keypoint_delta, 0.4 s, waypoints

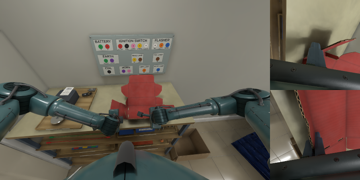R 106 537 328, -3 88 48, -5 -48 88, 3. L -113 507 317, -7 76 64, -6 -65 76, 0. Base. Camera 553, 0 66 75, 100 0 0

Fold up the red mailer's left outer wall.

R502504499496498502496503494 L549487505502497504502502497 B500500500
